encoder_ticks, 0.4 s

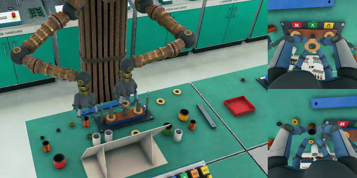R joints 60 75 -99 115 72 -88 6, 596 -273 99, 0 0 -100, 63 77 0, 52, tips 0 -36 179, 36 0 178, 0 36 179, -35 0 179. L joints 22 86 -99 104 -96 82 -137, 609 -28 158, 0 0 -100, -77 63 0, 55, tips 0 37 178, 37 1 178, 0 -37 178, -36 0 178. Torso joints 337. Base. Camera 1941 -467 1478, -71 26 -65, 30 95 6
2732,2897,918,3356,2867,1044,2113,52,0,-36,179,36,0,178,0,36,179,-35,0,179,2303,3031,927,3232,959,2986,490,55,0,37,178,37,1,178,0,-37,178,-36,0,178,337,0,0,2048

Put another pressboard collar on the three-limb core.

2732,2897,918,3356,2867,1044,2112,52,0,-36,178,36,0,178,0,36,179,-36,0,179,2305,3023,917,3230,949,2978,488,50,0,36,178,34,0,177,0,-34,177,-34,0,177,337,0,0,2048
